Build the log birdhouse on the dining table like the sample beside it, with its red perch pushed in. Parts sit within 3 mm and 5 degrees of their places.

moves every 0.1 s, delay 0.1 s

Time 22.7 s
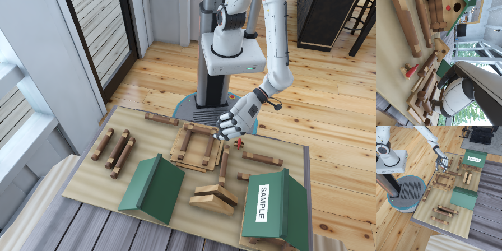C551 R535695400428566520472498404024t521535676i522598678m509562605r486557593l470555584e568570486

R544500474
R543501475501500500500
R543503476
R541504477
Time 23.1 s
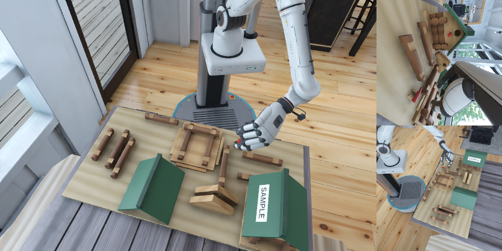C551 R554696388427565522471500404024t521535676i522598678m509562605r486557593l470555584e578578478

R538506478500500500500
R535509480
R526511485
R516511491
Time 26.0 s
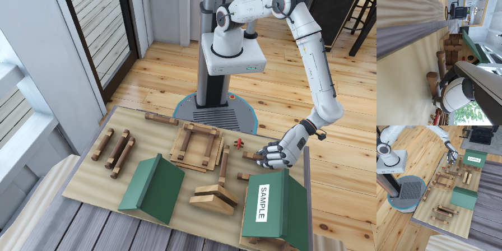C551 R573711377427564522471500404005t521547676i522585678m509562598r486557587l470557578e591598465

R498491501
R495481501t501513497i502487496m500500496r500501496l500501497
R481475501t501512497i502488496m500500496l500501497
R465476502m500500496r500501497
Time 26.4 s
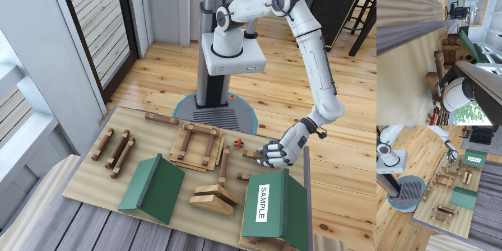C551 R573707377426564522471500404005t521547676i522585678m509562594r486558583l470558575e590595467

R454481502t501510497i502490497m500501497r500502498
R450486502
R450491502m500501498r499502499
R449493502t501511497
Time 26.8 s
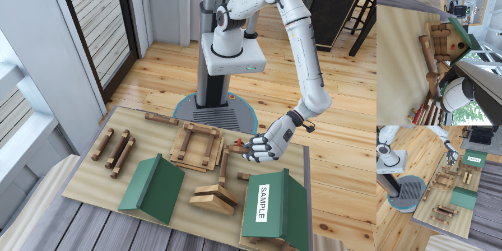C551 R555699378427564522471501404006t521547677i523585678m509563590r486560580l469559573e580586470

R449495502t501512497i501489497
R450496502i501488496
R450498502
R449500502t502511497i502489497
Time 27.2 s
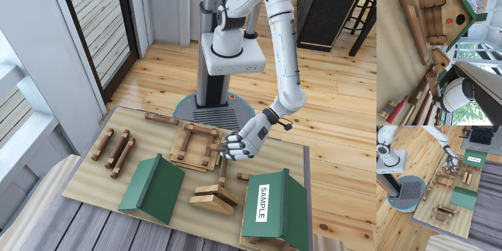C551 R533697379427564523471501404006t521547677i522585678m510564589r485560580l469559573e570581472

R449503502
R451505502
R462508502
R477510501t501510497i501490497
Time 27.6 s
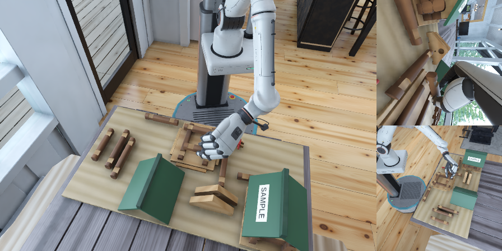C551 R511698380427564523471501404006t522547677i523585678m510564589r485560580l469559573e560580472

R490507500t501509497
Ri501491497
R500499501t501510498i502490497
Rt501513497i502488496
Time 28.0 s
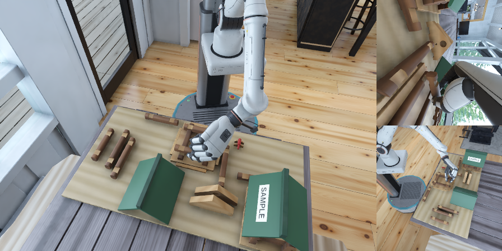C551 R505701380427564523471501404006t522547676i522585678m510564589r485560580l469559573e557581470

Rt501515496i502486495
R500502501498499500500t501514496
R500506502497498500500t501513496i501487496
R500508502497499500500t502514496i502487496
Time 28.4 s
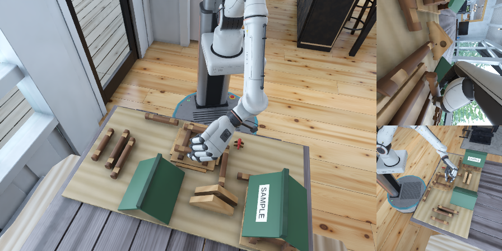C551 R505702380427564521472500404006t522547677i522585678m510564589r485560580l469559573e557581470

R500508501i502486496
R500507501t501514496
R500505501
R500503501t501513496i502487496
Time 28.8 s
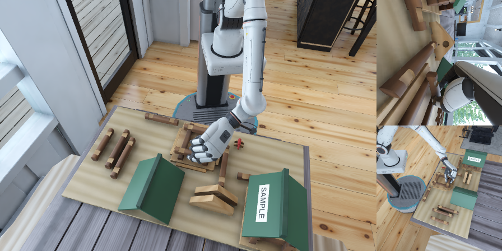C551 R505705380426565519472497404006t522547676i522585678m510564588r485560580l469559573e557582469

R500503500t501512497i502488496
hold
Rt501511497
hold
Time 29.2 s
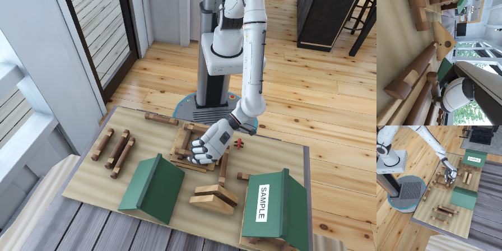C551 R505707380426565519472497404006t522547677i522585678m510564588r485560580l469559573e557583468

hold
R500500501500500499500t501507498i501493498
Rt500501500i500499500
R500499501t500499500i500501500
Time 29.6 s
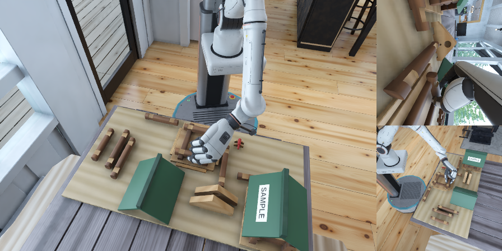C551 R505707380427565519472497404006t521547677i522585678m510564588r485560580l469559573e557583468

R500498501t500498500i500501500
R500498501500499501500t501498500i500502500
Rt501498500i500502500
R500499501500500500500t500493500i499507500m500498504r500499502l500499502
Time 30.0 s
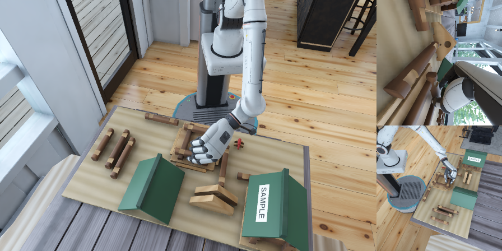C551 R505707380426565519473497404010t522544677i522588678m510564588r485560580l469559573e557583468

Rt499491500i499510500m500499506r500499505l501496504
Rm499499511r501496507l501497507
R499498501t500496500m499501507r500498509l501499504
R499491501m500500504l501500503
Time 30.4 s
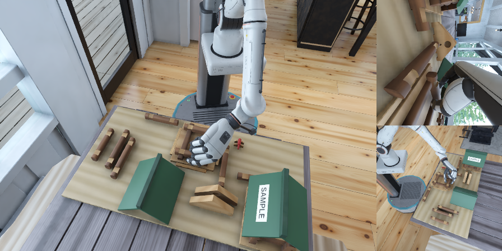C551 R505707380426565519473498404023t521536677i521598678m509562597r486557586l469555578e557583468

R500482501m500500503r500501505l501500502
R502478501502496500500m500500503r500500503l500500502
R505482501506490499500m500500503r500500503l500500502
R507488500508486498500m500500503l500500503
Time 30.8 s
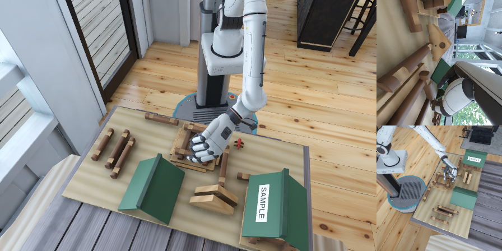C551 R506700380426565517477500403024t521535677i521599678m509562601r486557592l469556581e557579472

R509492499508485498500m500500503
R511494500508484498500m500500503l501500502
R512495499507484498500
R513495499507484498500
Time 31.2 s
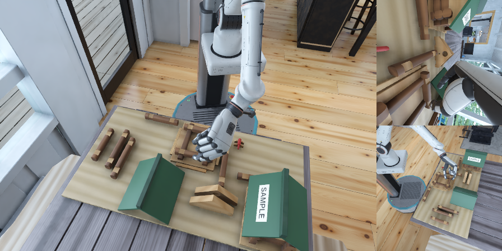C551 R510697379424565508501512401024t521535677i521599678m509561604r486557594l470556584e556574479

R514496498506484499500
R514497499506484499500
R514498499506483499500
R514498498505483498500
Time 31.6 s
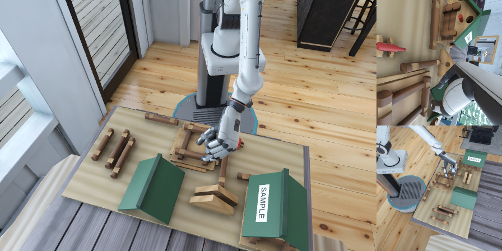C551 R516696377425566495525522406024t521535677i521599678m509561605r486557594l470556584e555570483

R514498498505483498500
R514499499504483499500
R514499498504483499500
R514500498504483499500
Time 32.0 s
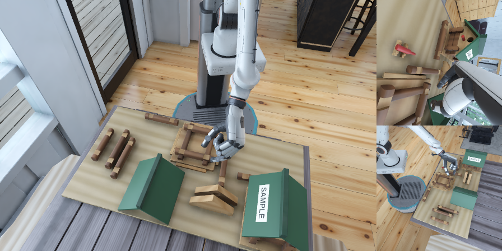C551 R523695375428567481549528417024t521535677i521599678m509561605r486557594l470556584e554568487

R514500498504483499500
R513500499503483500500
R513500498502482499500
R513502498503482499500
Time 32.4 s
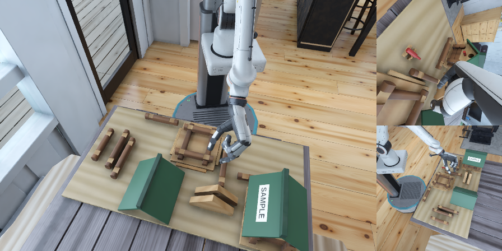C551 R530696373435568466568532434024t521535677i521599678m509561605r486557594l470556584e553567489

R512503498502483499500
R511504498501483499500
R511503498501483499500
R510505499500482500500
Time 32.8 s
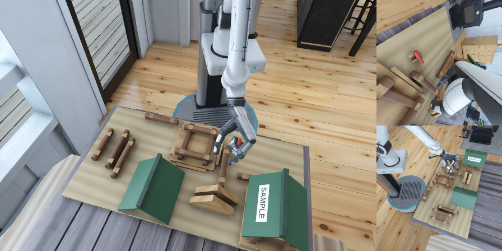C551 R536697371447570452583533456024t521535677i521599678m509561605r486557594l470556584e551567488

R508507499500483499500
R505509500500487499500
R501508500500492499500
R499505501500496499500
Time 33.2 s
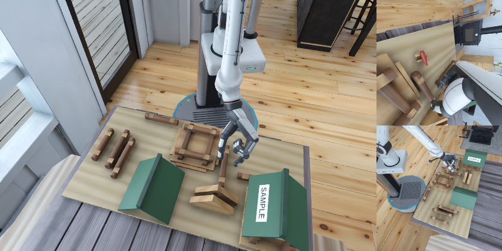C551 R540701370459570442591533475024t521535677i521599678m509561605r486557594l470556584e548569485

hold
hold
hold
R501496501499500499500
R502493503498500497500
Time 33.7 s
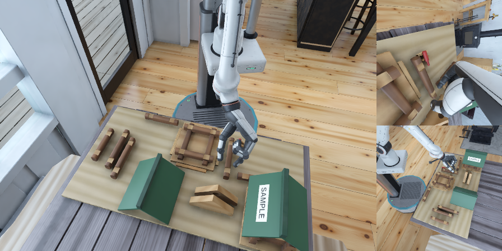C551 R540701370461570441592532477024t521535677i521599678m509561605r486557594l470556584e547570484

R502493506497500495500
R502494508496500494500
R502496510496500493500
R501496511495500492500
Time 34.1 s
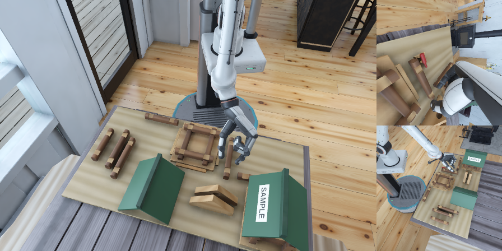C551 R541699371465570438594525476024t521535677i521599678m509561605r486557594l470556584e547569487

R501498513495499491500
R500501514495499491500
R501504514494500491500
R500507513494500491500
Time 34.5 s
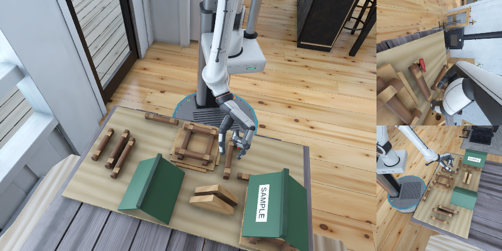C551 R542698376474569432596512475024t521535677i521599678m509561605r486557594l470556584e544568489

R500508510496500493500
R500508506498500496500
R500505503
hold
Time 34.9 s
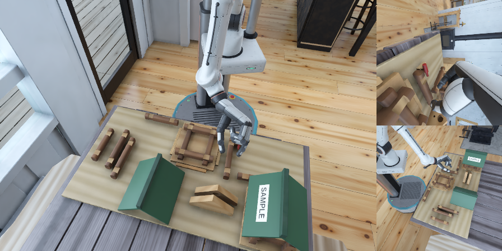C551 R543701380481567428597500474024t521535677i521599678m509561605r486557594l470556584e541569487

hold
hold
R500502501499499499500t500501500i500498500
R500506501t501506499i501494499m499500499r500500499l500500499
R500509501t500503500i500496500m499500501r500500499l500500501
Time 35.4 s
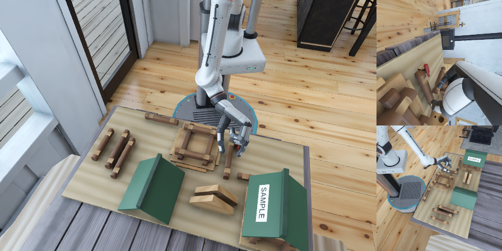C551 R543702380481566428597500475024t521535677i521598678m509561605r486557594l470556584e540570486

R500509500t500503499i500496499m500501500l500500501
R500512501t500507498i500492498m500501498r500500497l501500498
R500514501t500503500i500497500m500501501r500500501l501500500
R500511501t500507501i500494501r500500501
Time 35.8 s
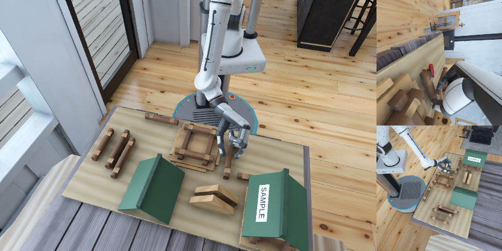C551 R543707380482566427597499475015t522540676i522592677m509562604r486557593l470556584e539572483

R500506500t500497501i500502501m500500502l500500501
Rt500505499i500493498m500500498r500500498l500500498
Rt500502500i500496500m500499500r500500501l500500501
Ri500497501r500500501l500500501
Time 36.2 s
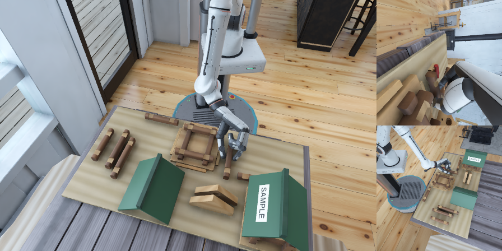C551 R543710380482566427597499475011t522543676i522588678m509562605r486557593l470556584e538575480

Rt500499500i500501500m500500501l500500501
Rt501505498i501495497m500501497r500501497l500500497
Rt501511497i502490496m500499495r500500496l501501496
R500498501t501513497i502489497m500500495r500500496
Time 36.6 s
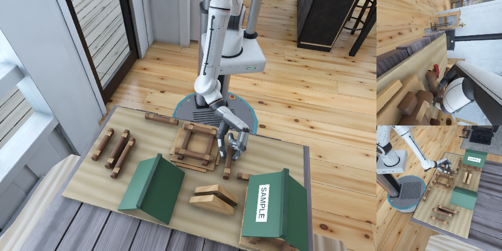C551 R543710380482566427597499475008t522545676i522586677m509562605r486557593l469555584e538574480

R500490501i501490497m500500495r500500496l501501496
R499481502t500512497i501489497m500500495r500500496
R494471506i501488496m500500496r500500496l501501497
R487467510500501500500t501513496m500500496r500501496l500501497
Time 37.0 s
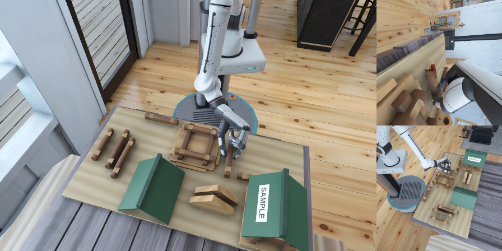C551 R543707380482566427597499475005t522547676i523585677m509562598r486557588l470557579e539572483

R478470515501502500500m500500496r499501496l500501497
R472478519501502500500m500500496r499501496l500501497
R468490522500502500500t501512497m500500496r499501496l500501497
R469500521500502500500
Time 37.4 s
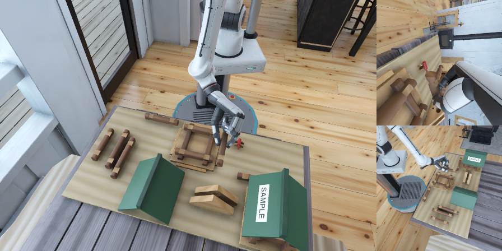C551 R534694386481567428596499473005t522547676i522585677m509562593r486558583l469558575e539565495

R477508515m500502498r500502498l500501498
R488511508
R495509503
hold
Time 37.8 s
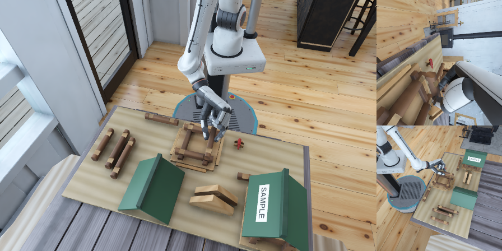C551 R525697393480566428596499472006t522547676i522585677m509564590r486560580l469559572e535566496

hold
R500499501500501501500
hold
hold
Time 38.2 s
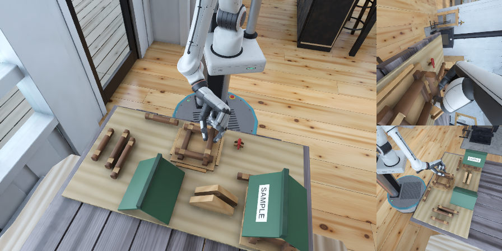C551 R524698393479566428596500471006t522547676i522585677m509564590r486560580l469560572e535566496

R500503500500501499500
R500507500501502499500
R500508500
R501507501
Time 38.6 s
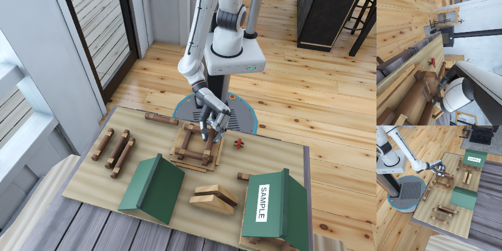C551 R524699393478567429595499470006t522547676i522585677m509564590r486560580l469560572e534567495

R500506501
R500505501
R500504501
R501503501
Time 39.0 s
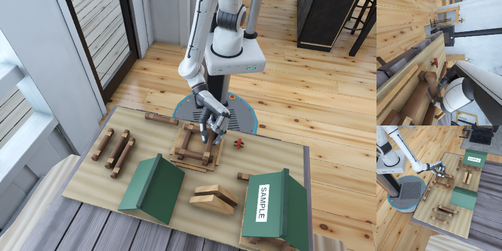C551 R524702393478567429595499469006t522547676i522585677m509564590r486560580l469560572e533568493

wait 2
Rt501510497i501491497r500501499
Rt500503499i500497499r500501500
Rt500499500i500501500r500499500
R500498501t500499500i500501500r500499500
Rt500498500i500502500
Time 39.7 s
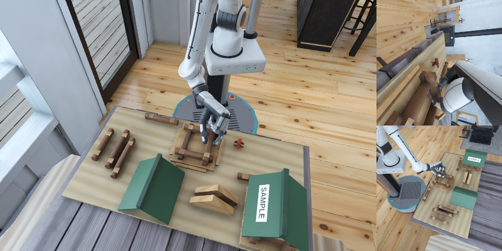C551 R524703393478567429595499469008t521546676i522586677m509564590r486560580l469560572e533568492

Rt500498500i500502500
Rt500494500i499506500m500499502r500500502l500499502
Rt500492500i499509500m500501505r500499505
R500499500t500493500m500500507l501497507
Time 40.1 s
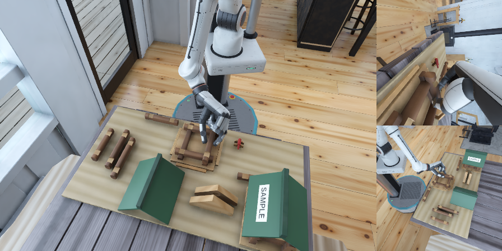C551 R524703393478567429595499469013t521542676i522589677m509564590r486559580l469559573e533568493

R500491500i500505501m500499505r500498509l501499504
R499481501m499496507l501498507
R494477502502505501500m499498506r500499506l501499506
R486480502506511502500m499500507
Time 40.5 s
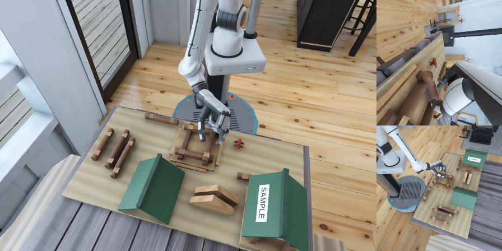C551 R524699393478567429595499469023t521536676i522598678m509562598r486557589l469557579e534566495

R478485503507515503500m500500503r500500503
R471489504507517503500m500501503l500500501
R466492505507518503500
R465494505506518502500
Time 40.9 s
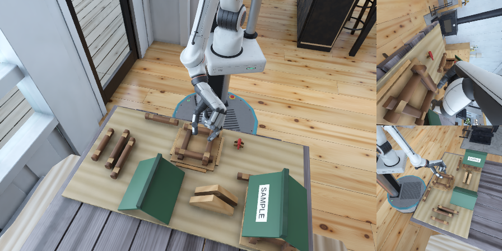C551 R514693395463572442587506451023t521535676i522598678m509561604r486557593l470556584e540562503

R464495506505518502500
R461495506505519503500
R462497505505519503500
R462498505504519503500
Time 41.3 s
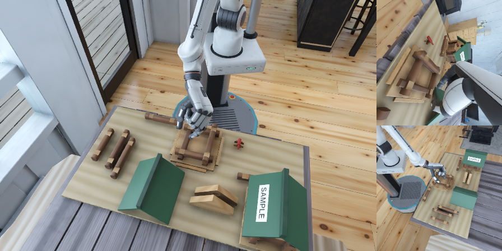C551 R498691398448575460571513431023t521535676i522598678m509562605r486557594l470556584e541561506

R461498505504519503500
R462499506504519502500
R461498505503519502500
R461499505503518503500
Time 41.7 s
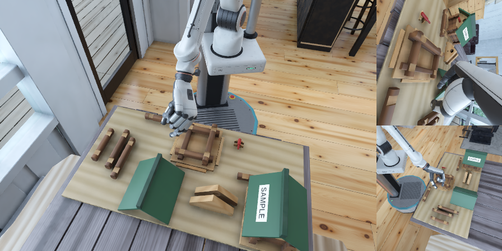C551 R481691402438576481549519415023t521535676i522598678m509562605r486557594l470556584e539561505

R464499505503516503500
R467498504502515503500
R469498503501515503500
R467499503500516503500
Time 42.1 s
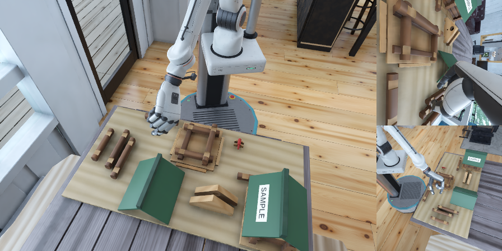C551 R465692406434575501526524406023t521535676i522598678m509562605r486557594l470556584e536564500

R464501504500518503500
R463502505501519503500
R464503505501519504500
R466505505500518504500
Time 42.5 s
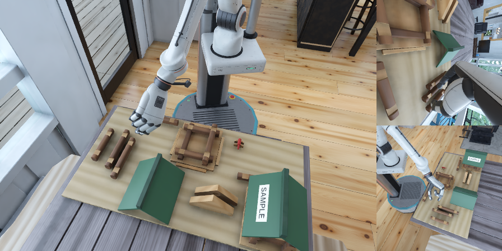C551 R450693409434573519499525403023t521535676i522598678m509562605r486557594l470556584e532568495

R470506505499517504500
R479507504499512504500
R489506503500507503500
R496504502500503502500
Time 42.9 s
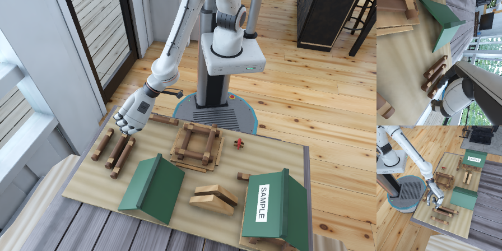C551 R438695412438570535475524406023t521535676i522598678m509562605r486557594l470556584e527573488

hold
hold
hold
hold
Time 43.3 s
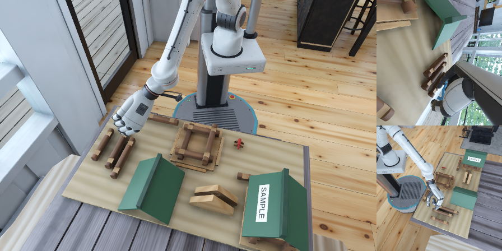C551 R437696412438569537472524407023t521535676i522598678m509562605r486557594l470556584e526574487

hold
R501499501
R502499501
hold
hold
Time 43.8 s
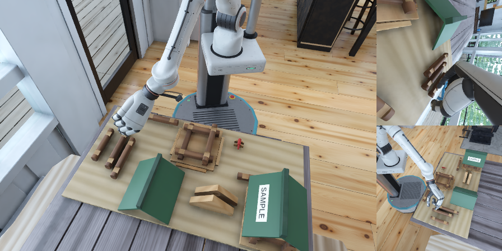C551 R437696412437569537472524407023t521535676i522598678m509562605r486557594l470556584e526574487

R500501501
R500507503
R500513505501501500500
R501515505
